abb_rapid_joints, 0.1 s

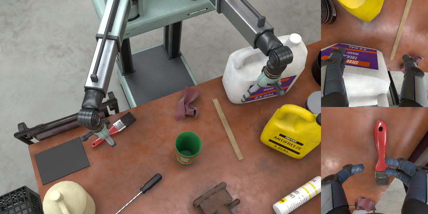R joints 31 89 194 7 -97 134, 565 -447 43, -5 17 -98, -97 -25 0, 43, tips 0 -31 129, 12 29 130, -12 29 130. L joints 0 103 229 0 -103 90, 683 170 195, 0 0 -100, 0 -100 0, 126, tips 0 75 145, 12 -74 147, -12 -74 147. Torso joints 681. Camera 1124 -434 1362, -41 16 -90, 38 93 0
T_ROB_R: MoveAbsJ [31.2,89.3,194.4,7.0,-96.6,134.4], vmax, fine, tool0;
T_ROB_R: g_MoveTo 42.7;
T_ROB_R: Set_thumb [0.0,-30.6,129.2];
T_ROB_R: Set_index [11.5,29.2,130.1];
T_ROB_R: Set_middle [-11.5,29.2,130.1];
T_ROB_L: MoveAbsJ [0.0,103.2,229.5,-0.1,-103.2,89.9], vmax, fine, tool0;
T_ROB_L: g_MoveTo 126.1;
T_ROB_L: Set_thumb [0.0,75.2,145.4];
T_ROB_L: Set_index [11.5,-74.1,146.5];
T_ROB_L: Set_middle [-11.5,-74.1,146.5];
Set_torso [681.2];

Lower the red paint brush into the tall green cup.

T_ROB_R: MoveAbsJ [31.5,89.4,196.2,6.9,-96.8,133.9], vmax, fine, tool0;
T_ROB_R: g_MoveTo 43.0;
T_ROB_R: Set_thumb [0.0,-30.7,129.1];
T_ROB_R: Set_index [11.5,29.4,130.2];
T_ROB_R: Set_middle [-11.5,29.4,130.2];
